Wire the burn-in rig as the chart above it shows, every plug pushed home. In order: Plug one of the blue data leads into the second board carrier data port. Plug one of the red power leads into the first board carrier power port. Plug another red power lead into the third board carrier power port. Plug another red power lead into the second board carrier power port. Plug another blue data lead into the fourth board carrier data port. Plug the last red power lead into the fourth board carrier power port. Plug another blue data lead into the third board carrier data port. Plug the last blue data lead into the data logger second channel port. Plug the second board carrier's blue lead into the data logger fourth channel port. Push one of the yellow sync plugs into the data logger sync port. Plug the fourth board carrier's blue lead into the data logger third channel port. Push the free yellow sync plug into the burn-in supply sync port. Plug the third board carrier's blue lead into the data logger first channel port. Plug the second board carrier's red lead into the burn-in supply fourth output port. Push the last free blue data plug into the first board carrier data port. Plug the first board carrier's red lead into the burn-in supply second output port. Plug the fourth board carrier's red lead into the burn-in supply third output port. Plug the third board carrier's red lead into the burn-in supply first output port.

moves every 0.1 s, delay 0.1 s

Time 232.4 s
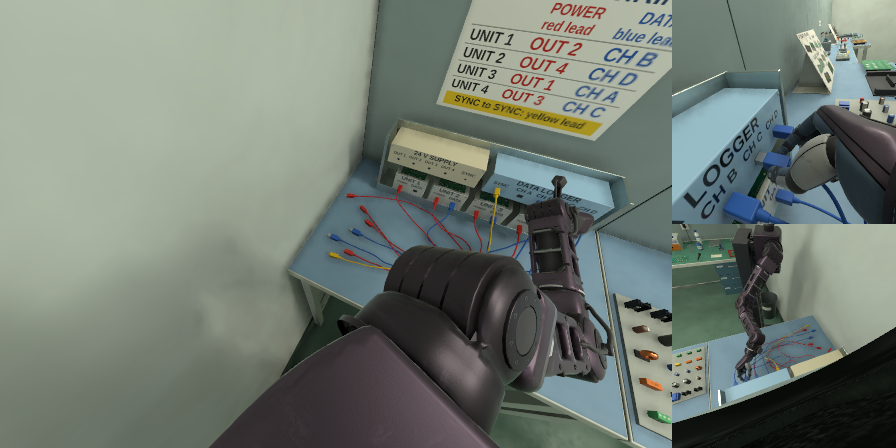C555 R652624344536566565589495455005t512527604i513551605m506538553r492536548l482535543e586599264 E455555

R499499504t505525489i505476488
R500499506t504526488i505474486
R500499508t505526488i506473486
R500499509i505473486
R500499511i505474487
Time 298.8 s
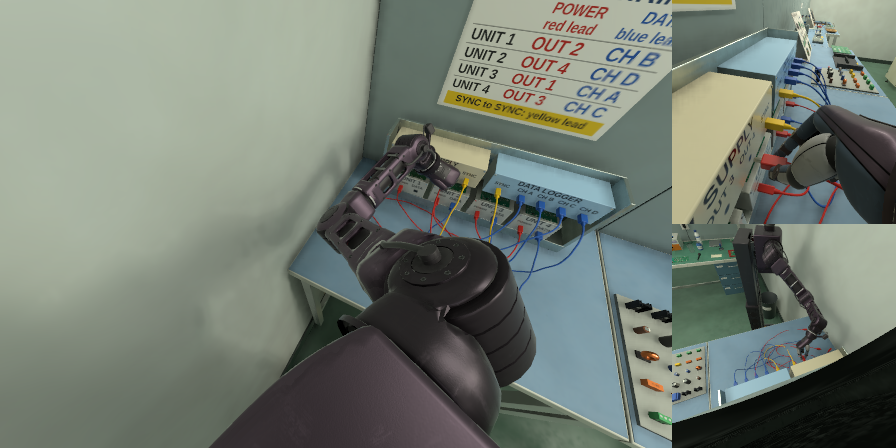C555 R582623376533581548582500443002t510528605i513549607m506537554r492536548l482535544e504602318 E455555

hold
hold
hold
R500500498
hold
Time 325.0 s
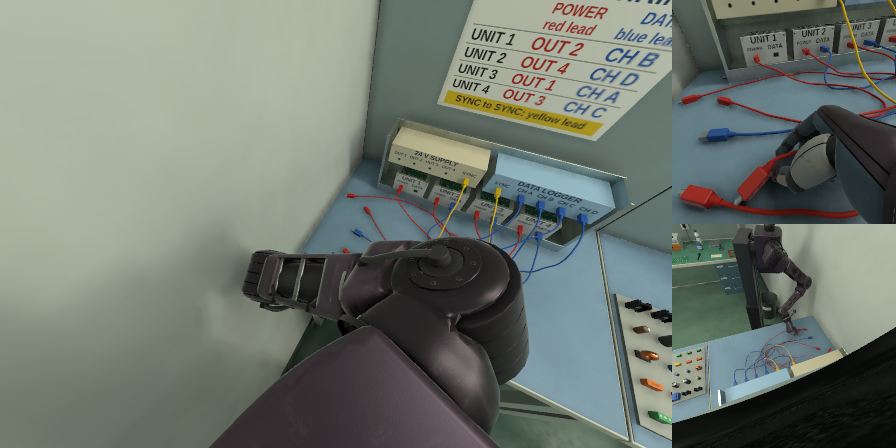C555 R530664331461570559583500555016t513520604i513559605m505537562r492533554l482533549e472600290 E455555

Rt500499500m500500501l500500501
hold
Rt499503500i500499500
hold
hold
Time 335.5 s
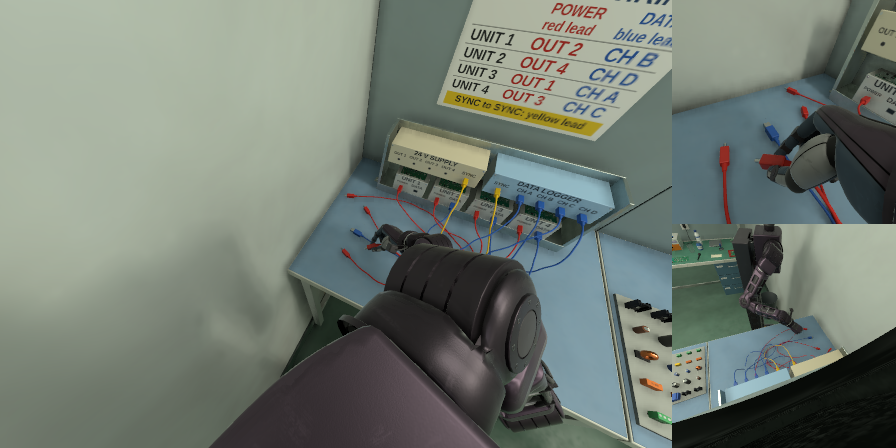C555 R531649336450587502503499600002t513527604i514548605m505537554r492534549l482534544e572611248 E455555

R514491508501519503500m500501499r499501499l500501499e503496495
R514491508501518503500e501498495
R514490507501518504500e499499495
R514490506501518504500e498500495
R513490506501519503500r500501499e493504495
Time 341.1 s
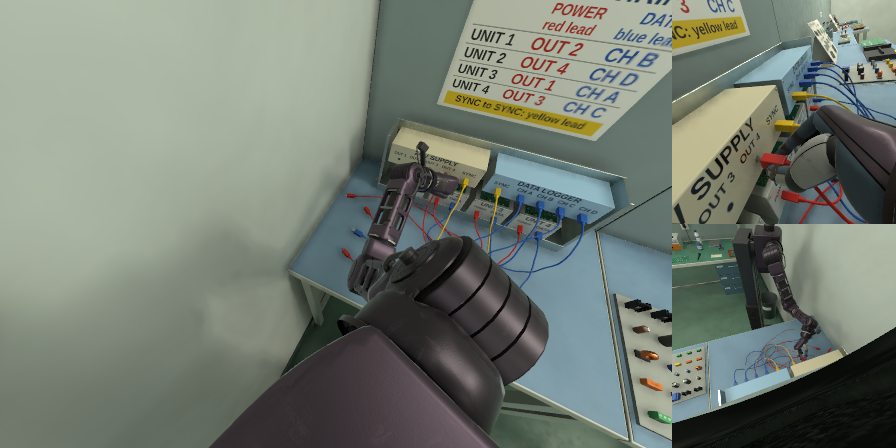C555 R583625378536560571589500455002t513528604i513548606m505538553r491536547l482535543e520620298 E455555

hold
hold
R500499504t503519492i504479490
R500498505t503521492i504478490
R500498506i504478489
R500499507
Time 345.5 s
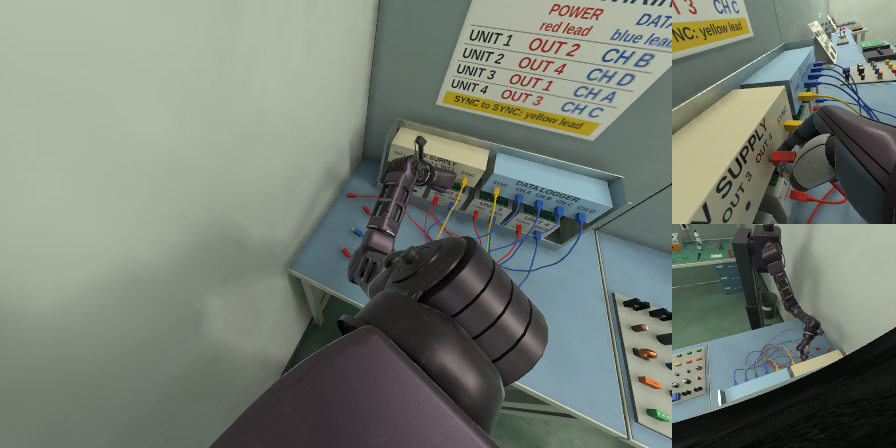C555 R583624383537560571589500454000t505537601i512555607m505538553r491536547l482535543e520618304 E455555

hold
hold
hold
hold
hold
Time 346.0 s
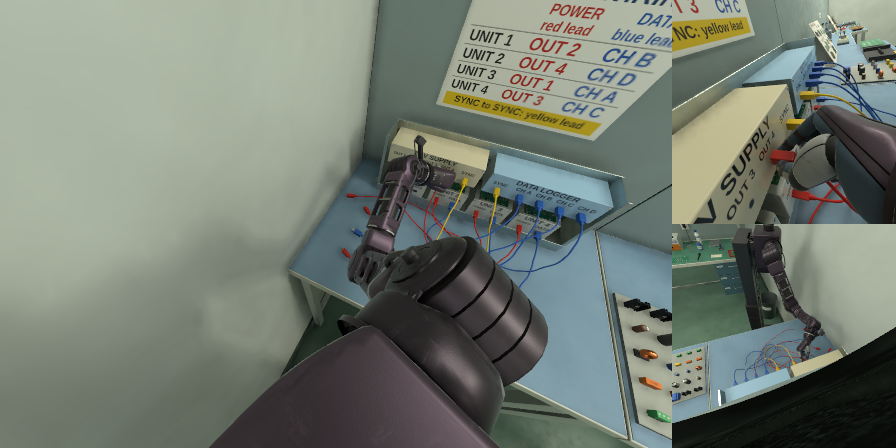C555 R583624384537560571589500454000t507537601i512556607m505538553r491536547l482535543e520618304 E455555

R499501504
R501501501
R501501499
R501501497
R501500498
Rt508527484i508460477
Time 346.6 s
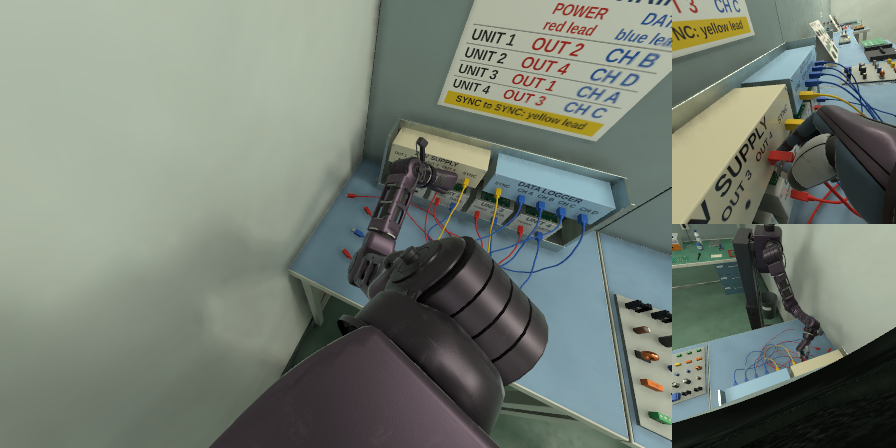C555 R584624381537560571589500454000t509535602i513553607m505538553r491536547l482535543e520619301 E455555

R500500499
hold
Rt506523489i505469486
Rt502508497i501489497
Rt500499500i500501500
Rt500497500i499504500
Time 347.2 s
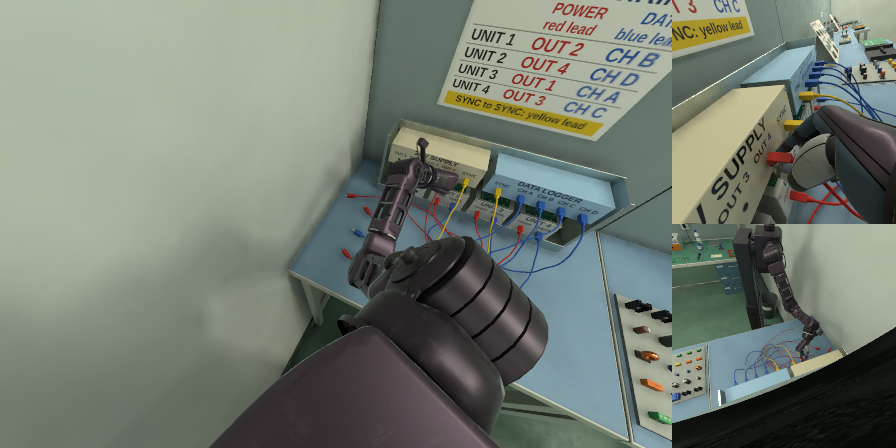C555 R584624381536560572589500455000t508533603i513553607m505538553r491536547l482535543e520619301 E455555

Rt500496500i499505500
R499499499t503489501i500508499m500498503r500500501l500500501
Rt504488502i500505499m500499503r500497503l500498505
Rt504492502i500502499m500499506r500499504
Rt502497501i500499499m500500505r500499503l500499502
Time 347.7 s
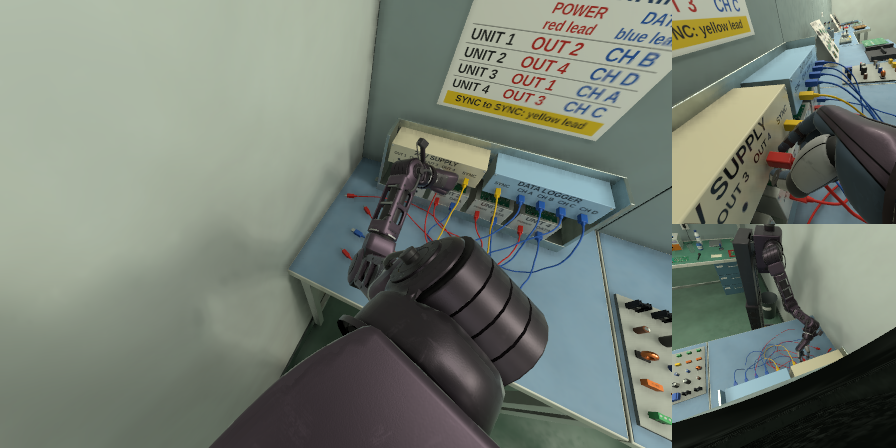C555 R584624381536560572589500455014t511522604i513561606m505537555r492535549l482534546e520619300 E455555

Rm500500505r500500502l501500501
R499499498i500499500m500500504r500500502l501500501
R497497493m500500502l501499502
R493494487500499500500m500500502r500500502l500500501
R487491477499497500500l500500502e494509480
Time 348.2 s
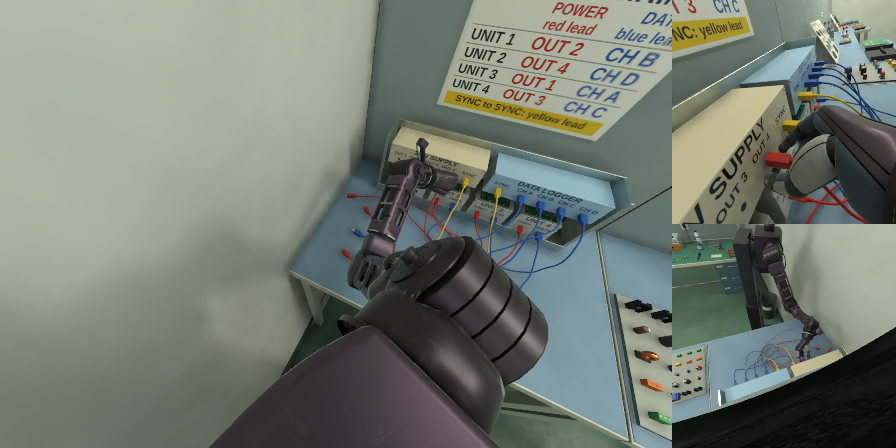C555 R583623379536560572589500455015t512520604i513559606m505536562r492534553l482533549e518620298 E455555

R483491470499494500500r500500502
R482496470498489500500
R483501475497484500500
R484505480496482500500
R485506481496482500500r500499501e512509465
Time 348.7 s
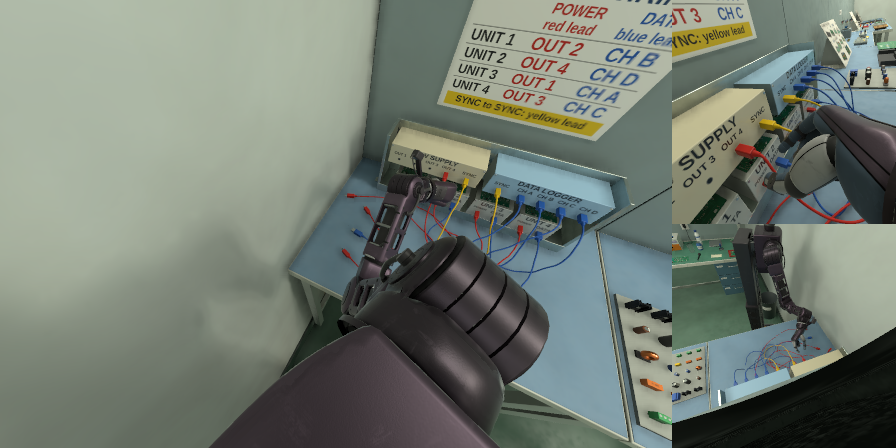C555 R574621366522563575596499473015t512520604i513559606m505536563r492534555l482533550e517626281 E455555

R485506482497482500500e522508463
R485506482497482500500e530506462
R484506482497482500500e535502462
R484506483497482500500e537498464
R484508485496482500500e539495466
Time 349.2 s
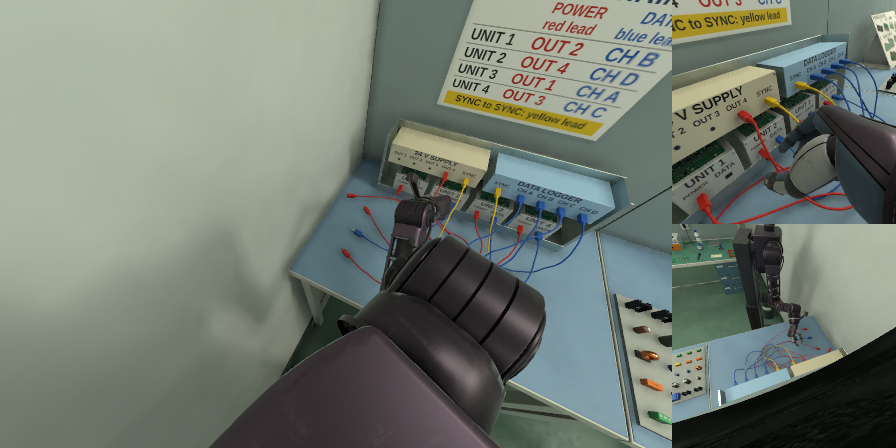C555 R565625356497567574600498506015t512520604i513559606m505536563r492533556l482533550e532628261 E455555

R483509486496482500500e539492470
R483510489496482500500e533490474
R482511492497482500500e526490479
R481515496497482500500e529489485
R479518500497482499500e534487491
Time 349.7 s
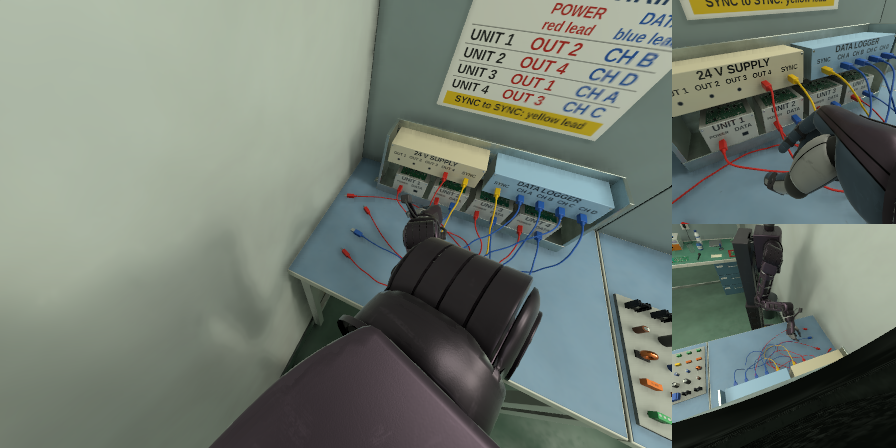C555 R556630351476572566593499536015t512520604i513559606m505536563r492533556l482533550e546624250 E455555

R477521503497482499500e538485499
R475523504497482498500e539484506
R473524501497482498500e537483508
R470523496497482498500e531483509
R468523492497483498500e520488507
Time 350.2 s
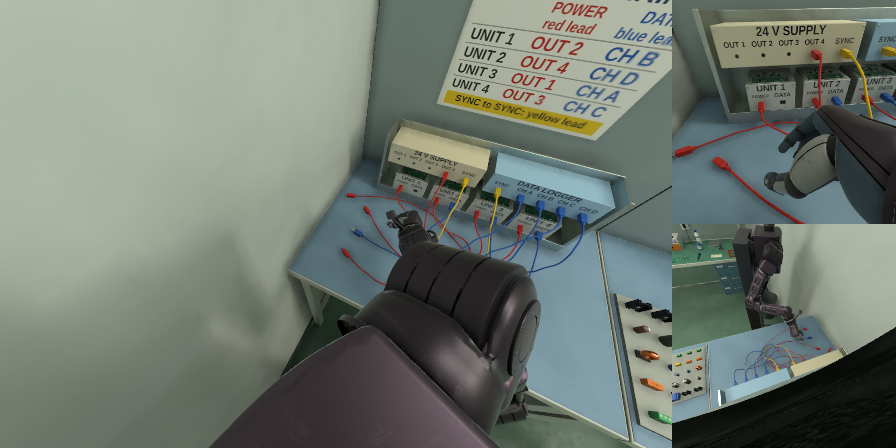C555 R542643350457576549575499567015t512520604i513559606m505536563r492533556l482533550e567615250 E455555

R469524491498484498500
R475523496499490499500
R483520502499495499500
R491512504
R496504502500500500500
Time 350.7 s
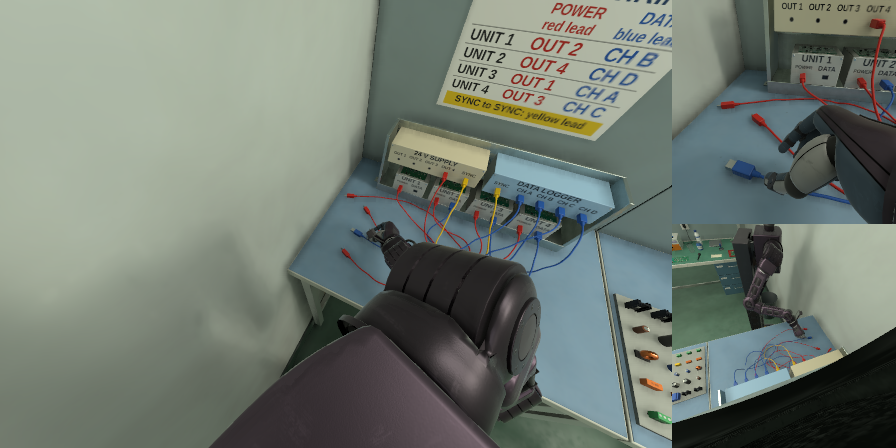C555 R530654348451579538560500580015t512520604i513559606m505536563r492533556l482533550e567616252 E455555

hold
hold
R491506506
R482512512
R480515514
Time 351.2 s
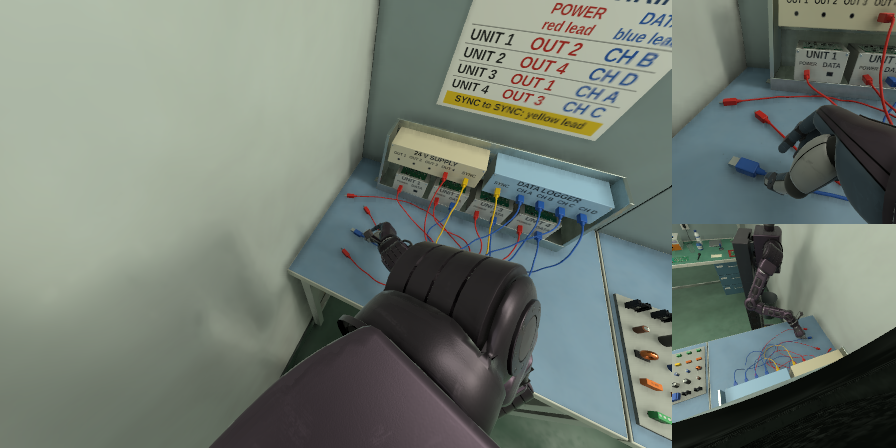C555 R528656350451579538560500580015t512520604i513559606m505536563r492533556l482533550e564617254 E455555

R484515511499499500500
R490513506
R495509503500500500500
R498505500
Re503499502
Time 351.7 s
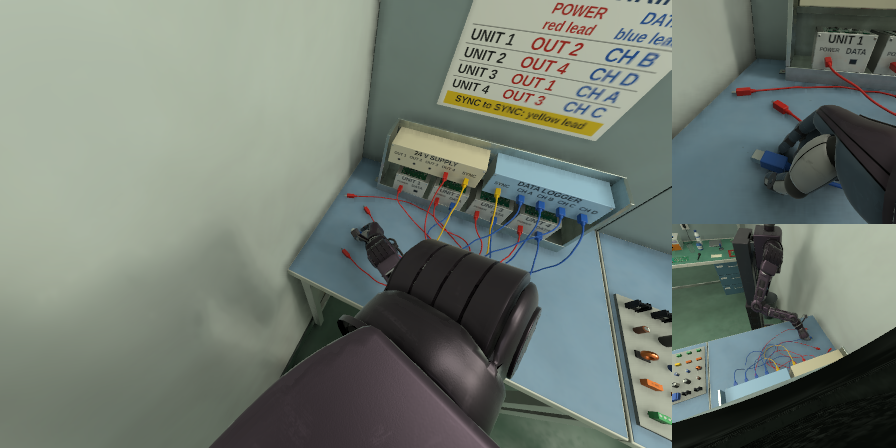C555 R521664354451579537560500580015t512520604i513559606m505536563r492533556l482533550e557621258 E455555

hold
Rt500499500
Rt500504500i500494500
hold
Rt500505500i500494500
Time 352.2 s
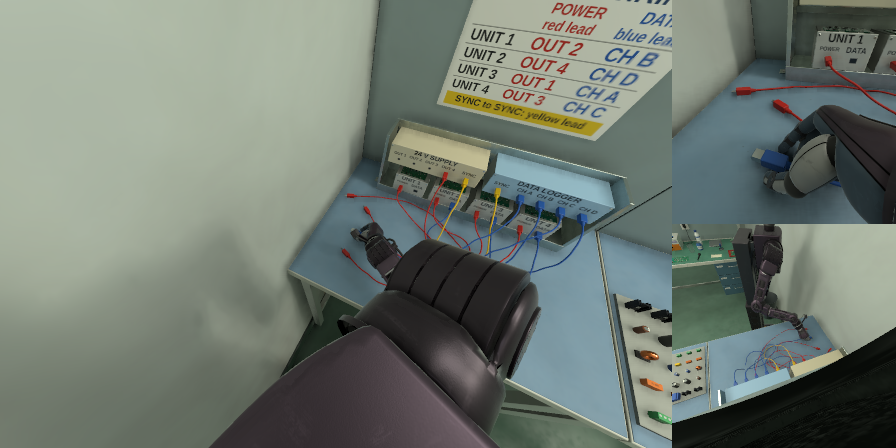C555 R521664354451579537560500580014t513521604i513559606m505536563r492533556l482533550e558621259 E455555

Rt499504500i500493500
Rt499504500i500493500
Rt499504500i500493499
Rt500503499
Rt501508497i502490496m500500498r500501498l500500499
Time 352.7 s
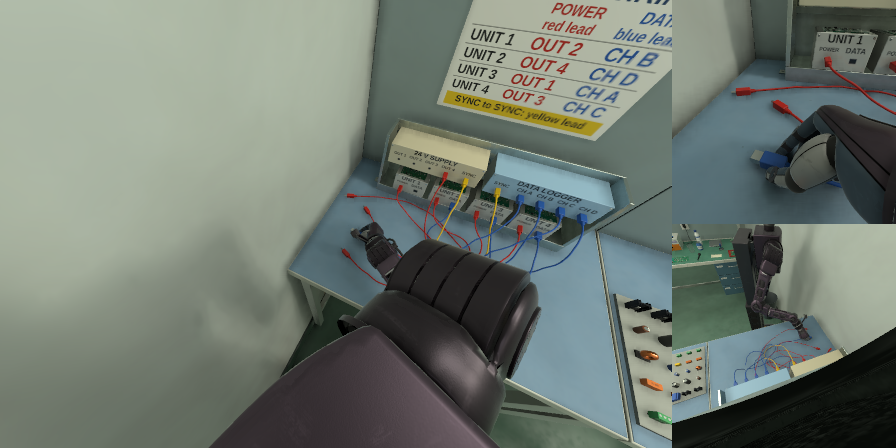C555 R521664354451579537560500580005t513526605i513551606m505536563r492533556l482533550e558621259 E455555

Rt501514495i503485494m500500497r500500497l501500498
Rt501516495i503484494
R499499500t501513496i502488496m500500497r500500498l501500498
R499496500t500511497i501489496m500500497r500500498l501500498
R500491500t500507498i500493498r500500498
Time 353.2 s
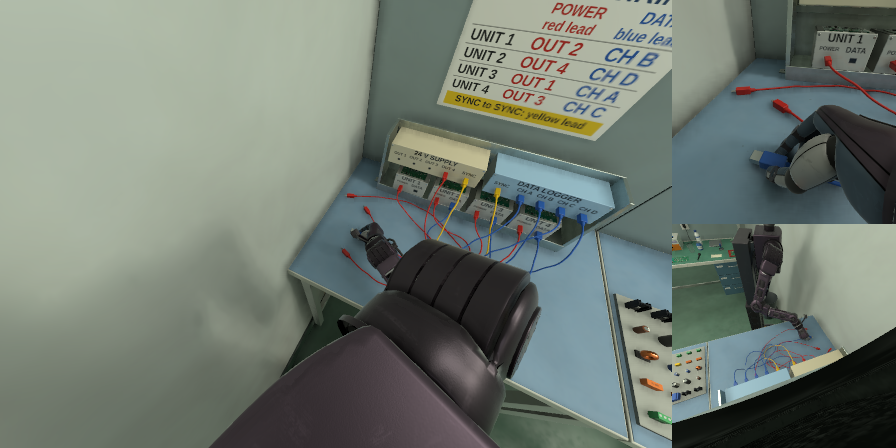C555 R521663354451579537560500580004t513526604i514550606m505536559r492534552l483533548e558621259 E455555

R503482499500502500500m500500497r500500498l500500498
R505477499500505500500t501507498r500500498l500500498
R507479503500511500500m500500498e495502500
R509484507500516500500e486506504
R509488510500519499500e478510506
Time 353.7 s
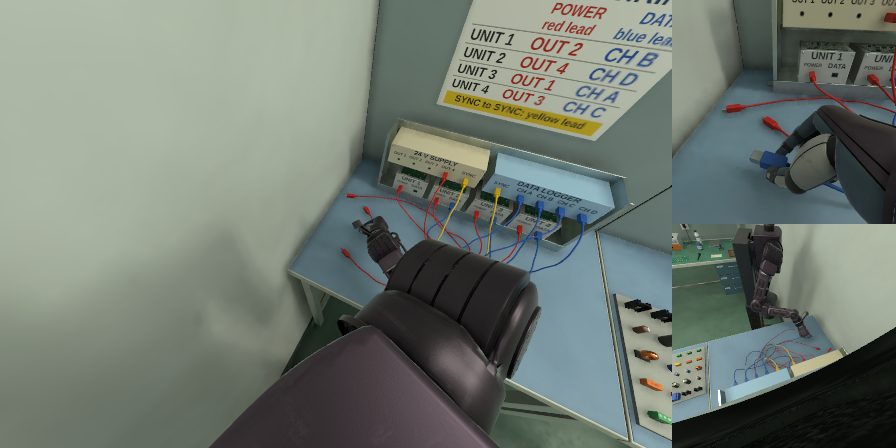C555 R524654355455579542569501572005t513526604i513551606m506537556r492533550l482533545e558621258 E455555

R508491511499520499500t501508498i501492497m500501499r500501499l500501499
R508493511499520500500
R508494510500519500500t501509498i502490497m500501499
R508494510500519499500t501508498i501492498m500500499r499501499l500501499
R508494510499519499500
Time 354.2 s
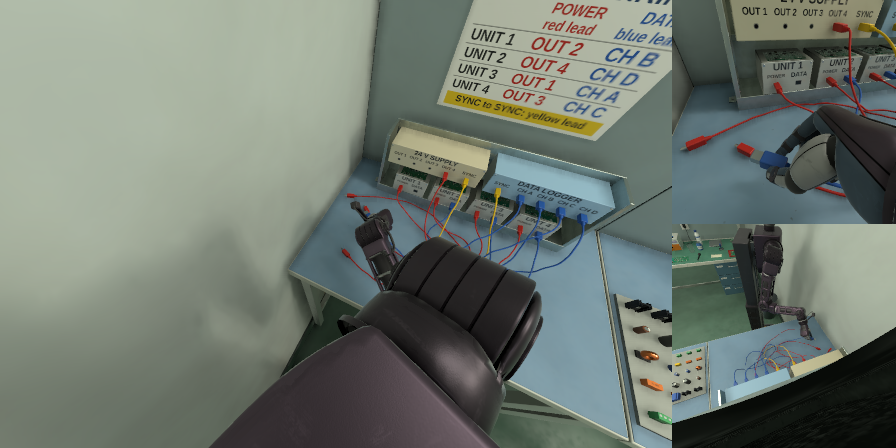C555 R531650362475579555592501540005t513526604i513550606m506538554r492534549l482534544e541627264 E455555

R508494510499519499500t501507498i501493498
R509494510500519499500t501509497i501491497
R510493511500519499500t501507498i501493498r500501500e471500520
R511493510500519500500e463499521
R512495509499519500500t501508498i501492497e459496521
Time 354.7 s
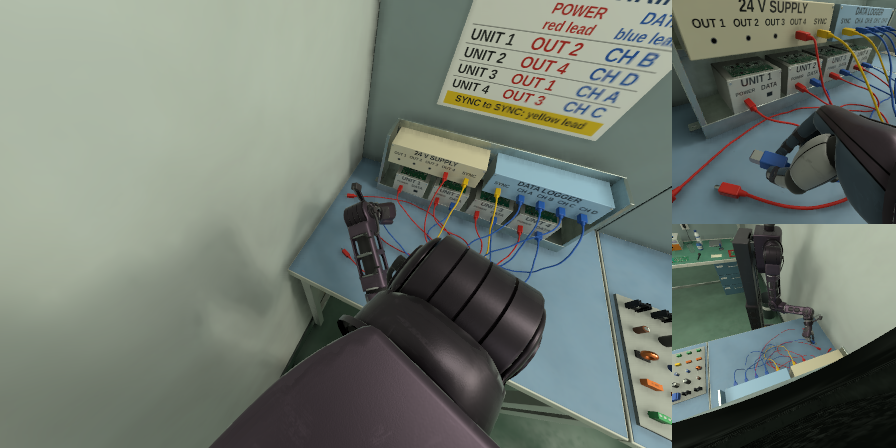C555 R537647367494580560600500510005t513526604i513550606m506537554r491535548l482535544e529628272 E455555

R515495508499520499500e460493523
R519497502500519499500t501509498i502490497e470493519
R522499494500519500500t501511497i502489497r500500499e478494514
R516500479499519500500t501512496i502488496m500500499e475494502
R510501470499519500500t502514496i502486495e470494494
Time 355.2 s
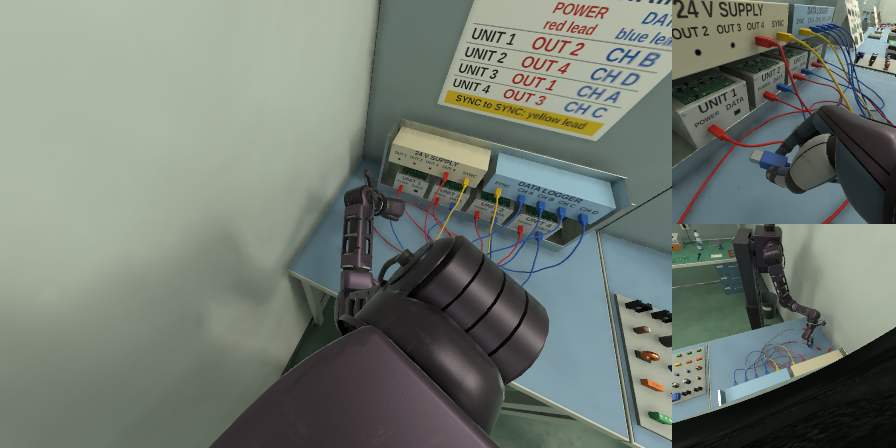C555 R547645368515581557597501474005t513526604i513550606m506537554r491536548l482535544e512625281 E455555

R514504485500516499500t502515495i502485494l500501499e485495505
R523508510500511499500r500501499e504495524
R531510530t501513496i502487495e508490539
R531509539500502500500t501511496i502489496e505484545
R525507536t501513496i502487496e506483541
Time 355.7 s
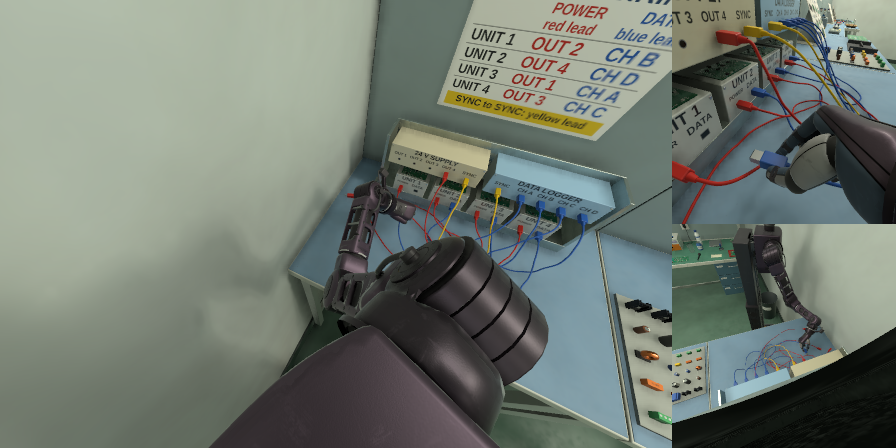C555 R560650372526581552589500455005t513527604i513550606m506537553r491536547l482536543e507619294 E455555

R519505528t502514495i503486495e512486532
R513502519t502515495i503485494
R509501512
R505500506t502513496i501487495
Rt501508498i500492497
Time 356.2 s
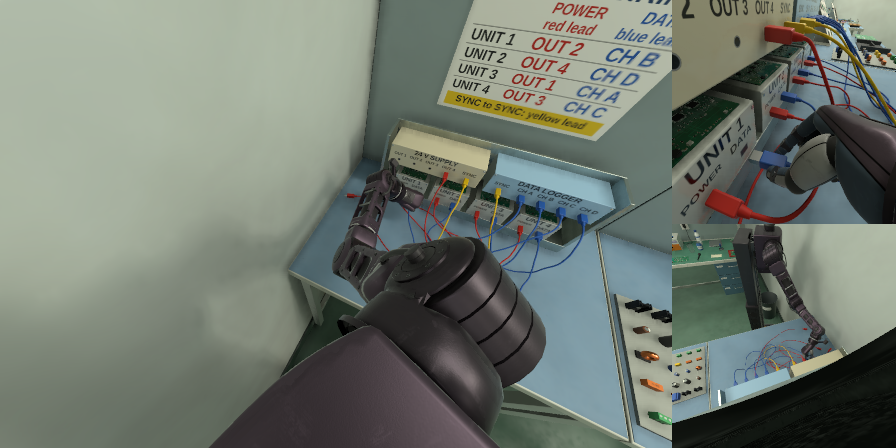C555 R567652382527581552589500455004t513527604i514550606m506537553r491536547l482536543e512615305 E455555

Rt501506498i500493498l500499501
Rm500500501r500499501
Ri501493498
R499499500499501499500l501500501
R499498501498503498500
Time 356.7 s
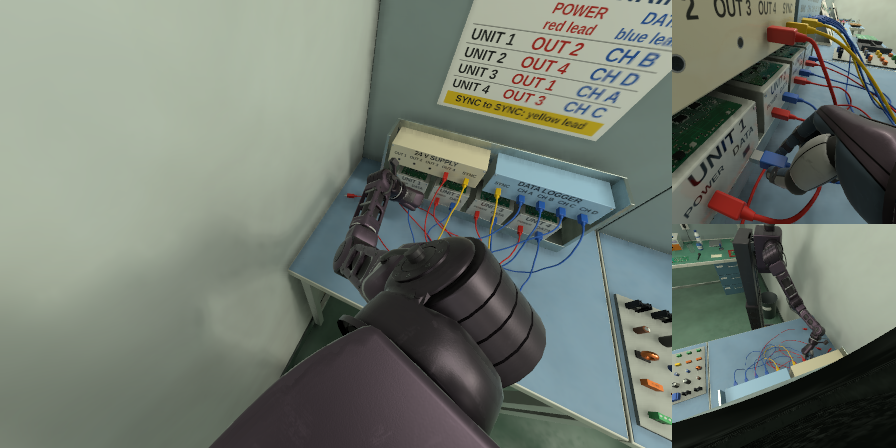C555 R567652382527581552589499454005t513526604i513551606m506537554r492535548l481535544e512614306 E455555

R500497502498503498500
R500497501498503499500
hold
hold
hold
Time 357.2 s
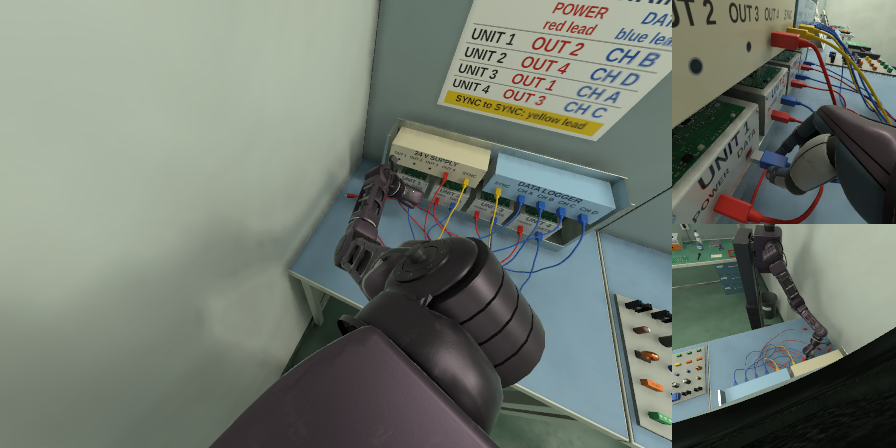C555 R568651383531582548587496451005t513526604i513551606m506537554r492535548l482535544e513613308 E455555

R500500499
R501500500
R502499501
R501499502
R501499502
R501499501501499499500e498498502
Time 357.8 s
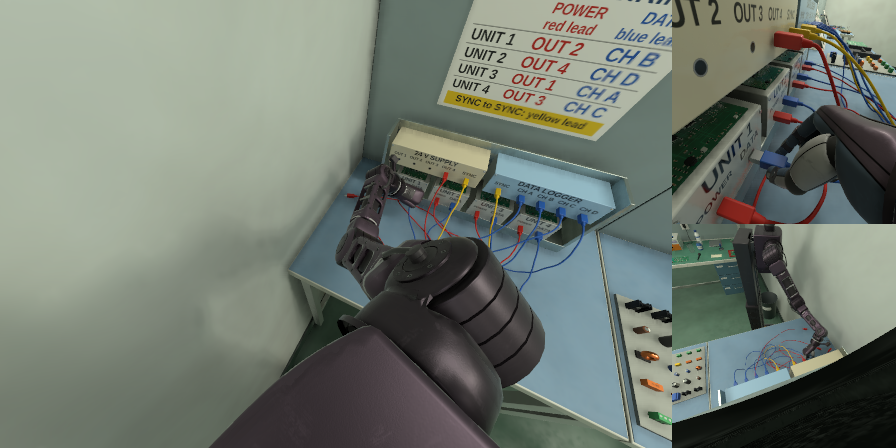C555 R568651384531582548587496451005t513526604i513551606m506537554r492535548l482535544e513612309 E455555

R500500500505498496500
R500501500510496492500
R500501500513496491500
R499501501513496493500
R499500501508498496500t502508498i501491497
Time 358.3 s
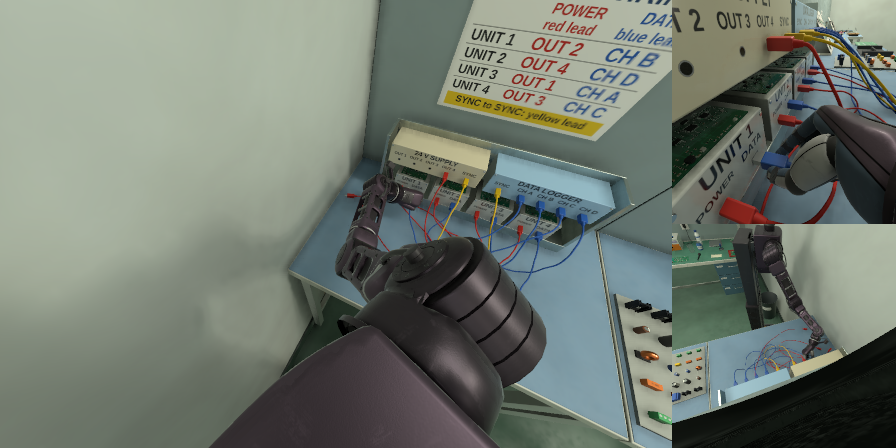C555 R569651385536569563589494455005t512527604i513551606m506537554r492535548l482535544e514616303 E455555

R500500501503499498500t503509498i502489497l500500499
Rt503511497i502488496m500500499r500501499
Rt503512496i502486495
R500499501501500501500t503516495i503482493
R500499503502500503500t504524490i505475488
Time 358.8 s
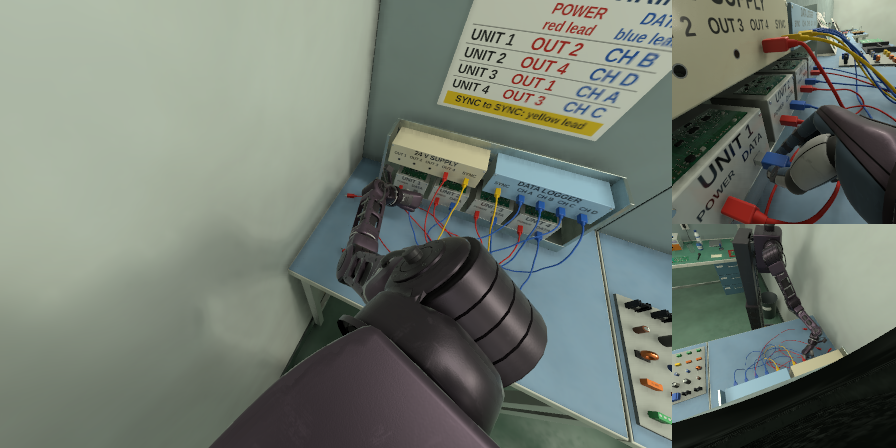C555 R569652385536567565589494456004t513527604i513551606m506537553r492536547l482535543e514617302 E455555

R501499505503500505500i505474487
R501499506502500504500t504524490
R501499507501500502500
hold
hold
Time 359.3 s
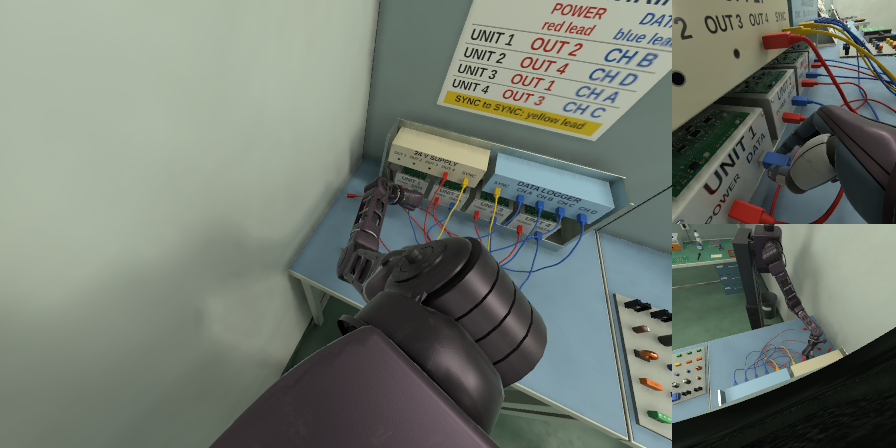C555 R569652387533567567589500455003t512528604i513551606m506537553r492536547l482535543e514616304 E455555

hold
R499499506t506527487i506470484
R499498508t506529485i507468482
R499498510t506530485
R499499512
R499499513t505529485i507466481
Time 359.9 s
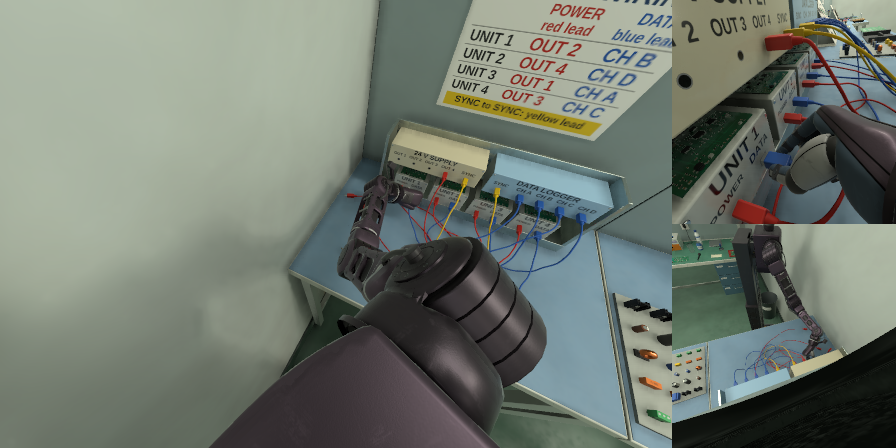C555 R569651389534567566589500455002t511530603i513552606m506537553r492536547l482535543e515615306 E455555

R498500513
R498500513
R497500513
R497500512
Rt507524487i508460479
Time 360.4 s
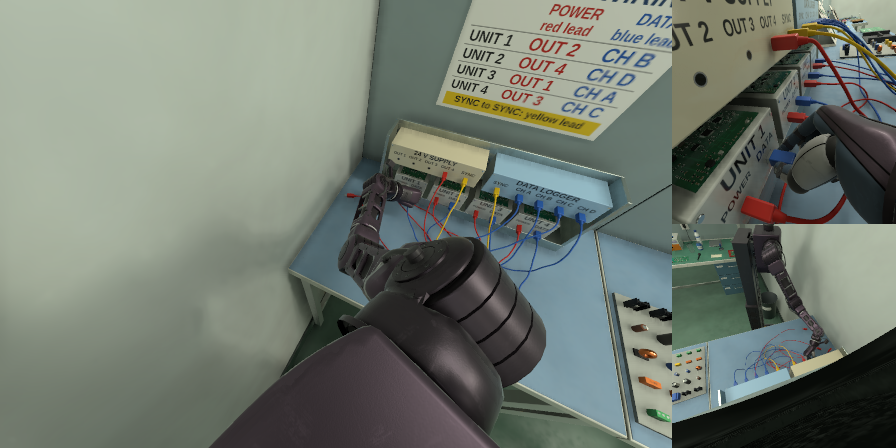C555 R568651390534567566589500454000t508535601i512557607m506537553r492536547l482535543e515615308 E455555

R500500506
R501500501
R503501498
R503501496
R502500496
